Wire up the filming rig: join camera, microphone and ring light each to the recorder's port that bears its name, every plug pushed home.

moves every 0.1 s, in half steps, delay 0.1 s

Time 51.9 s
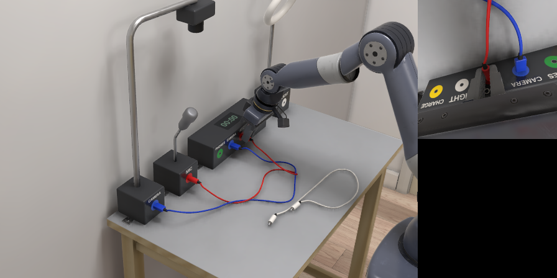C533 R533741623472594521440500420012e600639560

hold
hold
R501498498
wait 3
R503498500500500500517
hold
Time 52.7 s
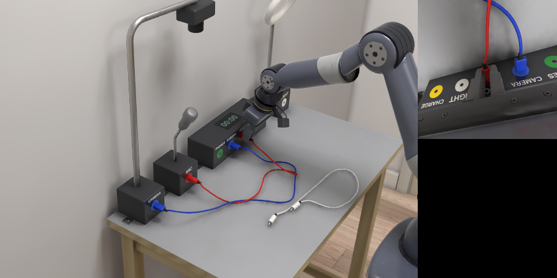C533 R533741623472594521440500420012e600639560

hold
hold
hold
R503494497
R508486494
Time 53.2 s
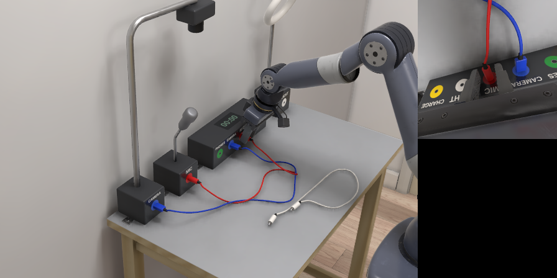C533 R533740623473594521440500420029e601639560

R512476482498494499500
R514468470498484499497
R514466452500472500500
R513466430500458500500
R513470418500448500500
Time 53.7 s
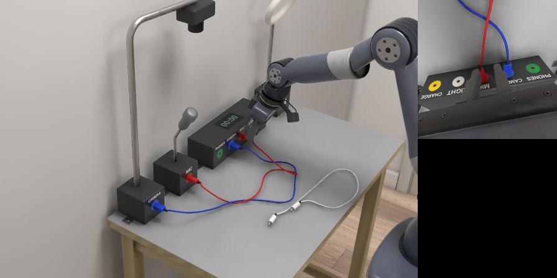C533 R536732612469594514458500409026e607633553

R514478408498442499500
R513486402498438499500
R512490404500438500500
R513494402498436499500
R513498402498436499500
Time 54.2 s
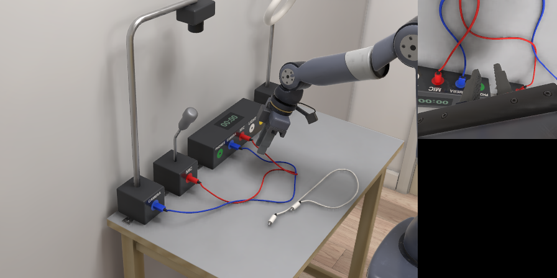C533 R539729586467594496513500401026e614627543

R513506402500436500500
R515510403500438500500
R513514402498436499500
R512518404498438499500
R511522411500442500500
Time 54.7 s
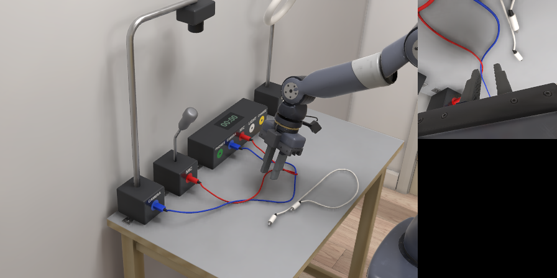C533 R542732559476595478567500426026e615626537

R511520424500448500500
R510516441500460500500
R506512461500474500500
R504506480500486500500
hold
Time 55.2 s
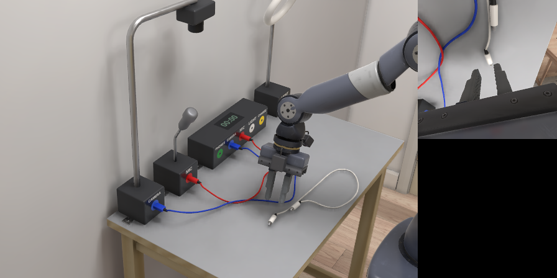C533 R544736545484595472587500451026e613626534

hold
R502500501
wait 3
R499500502
hold
R502500501
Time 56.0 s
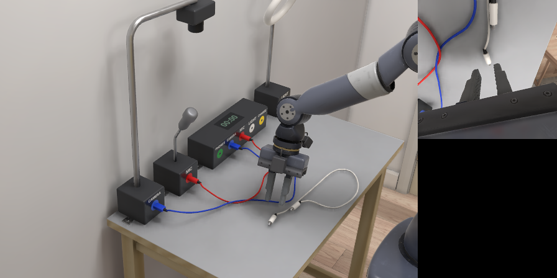C533 R544736545484595472588500452026e612626534

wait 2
R503506500
R503516500
R503528500500502500500
R503534497
R501532496
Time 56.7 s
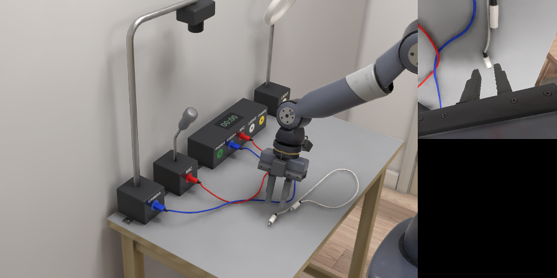C533 R544741545484595472587500451026e609627536

R499526494
R499522494
R499518494
R498514496
R498508499
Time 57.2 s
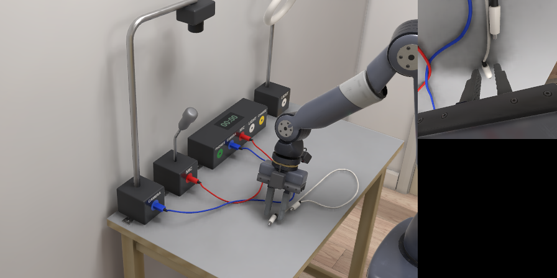C533 R544748543484595472587500451026e605629537

hold
hold
R501498498499500502474
hold
hold
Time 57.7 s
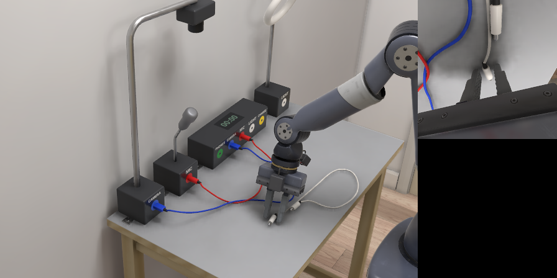C533 R544748543484595472587500451016e605629537

hold
hold
hold
R502492501
R503482503500502500500
R511466506500508500500
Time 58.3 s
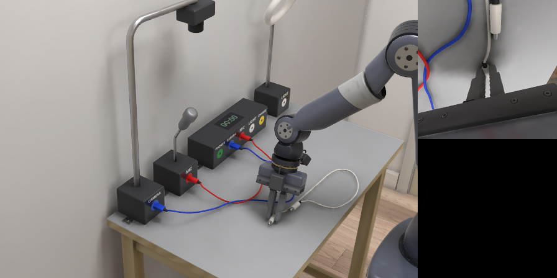C533 R544747543484595472587500451010e605629537

R521456512500516500500
R535448526498528499500
R548446542498540499500
R554448557500552500500
R555458568500560500500
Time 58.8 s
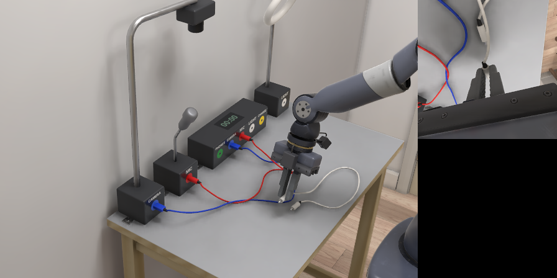C533 R553733552476594478568500426010e624623532

R546466579500562500500
R534474588501562498500
R522486596501562498500
R512494605500564500500
R501502609500562500500
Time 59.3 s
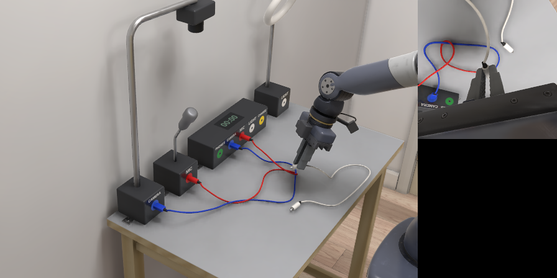C533 R562727576467594495515499401010e630622531

R492508610501558498500
R482514610501552498500
R477520607502550501500
R470524602502546501500
R466526601502542501500
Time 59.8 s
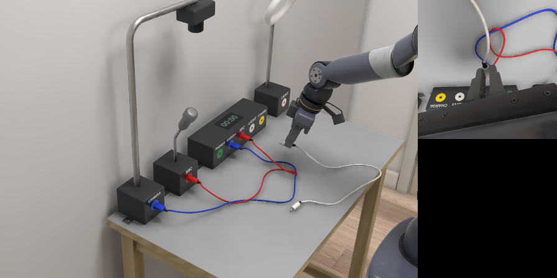C533 R557732606469594511466499406010e620626546

R463528596502538501500
R463530589503534500500
R464526572501526498500
R470522553500518500500
R479514532
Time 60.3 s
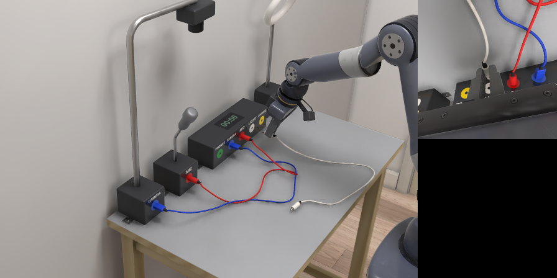C533 R548739627474595519441500419010e608636561

R489508514502502501500
R495502503
hold
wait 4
R501498498
hold
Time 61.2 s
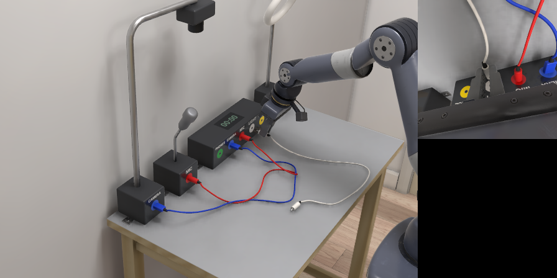C533 R546740629473594520440500420010e607637562

R501498498
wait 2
R499498504
R495498509
R491500514
R489500514502502501500
R489498514
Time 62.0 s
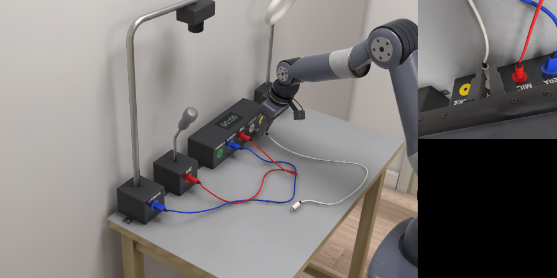C533 R544740632473594520440500420010e605639564

R488498511
R487498510
R487498510
R484498513503500503500
R480498515
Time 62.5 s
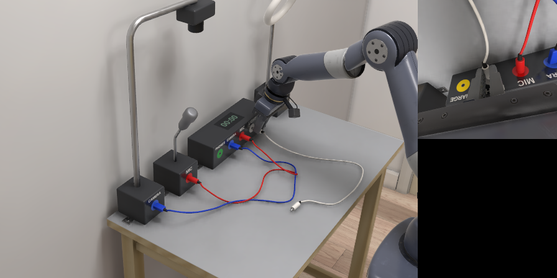C533 R542740634474594520440500420010e603641566

R480500515
R481500513
R480500515
hold
hold
